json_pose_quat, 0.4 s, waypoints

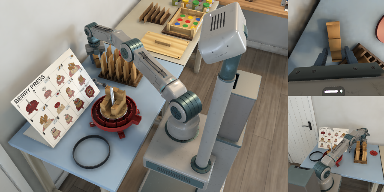R 712 -302 40, 0 0 -100, -73 -69 0, 48. Base. Camera -96 795 1146, 28 -62 -73, -91 -40 0
{"arm": {"position": [0.712, -0.302, 0.040], "rotation": [0.002, -0.919, 0.395, 0.000], "gripper": 0.048}, "base": [0.000, 0.000, 0.000]}

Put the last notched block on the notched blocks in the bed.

{"arm": {"position": [0.712, -0.302, 0.039], "gripper": 0.000}}
